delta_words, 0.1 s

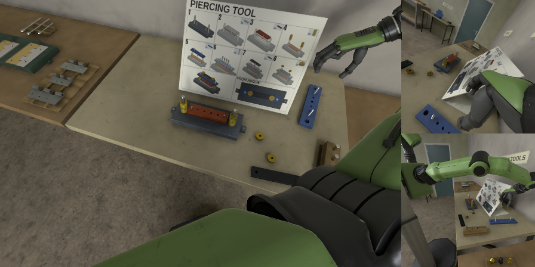R 413 407 474, -10 99 -8, -95 -7 30, 62, tips 15 8 124, 24 86 125, 6 85 125, -10 41 66. Base. Camera 578, 0 86 51, 100 0 0

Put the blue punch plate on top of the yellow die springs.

R right 20 down 39 near 1 tipaway 2 cw 4 tipright 3 open 1t500500500i500500500m500500500r500500500 B500500500
